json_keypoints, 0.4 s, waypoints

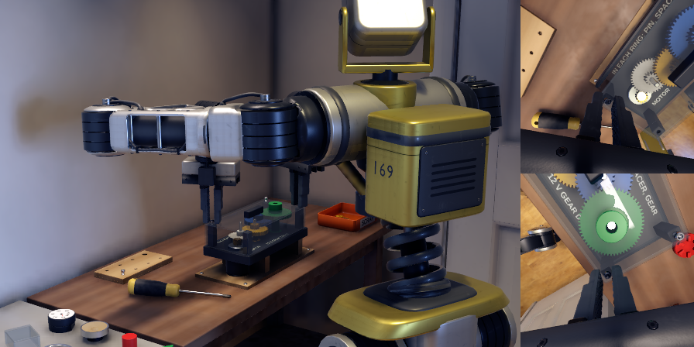R 431 -102 127, 0 0 -100, 100 10 0, 13. L 424 120 126, 0 0 -100, -67 -74 0, 13. Base. Camera -969 861 600, 83 -51 -24, -52 -85 0
{"right": {"points": [431.5, -102.1, 246.9, 414.7, -103.7, 126.9, 447.8, -100.4, 126.9]}, "left": {"points": [424.2, 120.0, 246.0, 413.3, 107.8, 126.0, 435.3, 132.0, 126.0]}, "base": [0.0, 0.0, 0.000]}

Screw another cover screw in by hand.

{"right": {"points": [432.3, -101.5, 246.4, 422.2, -115.0, 126.5, 442.2, -88.5, 126.4]}, "left": {"points": [425.1, 120.1, 246.0, 426.5, 103.8, 126.0, 423.5, 136.4, 126.0]}, "base": [0.0, 0.1, 0.000]}
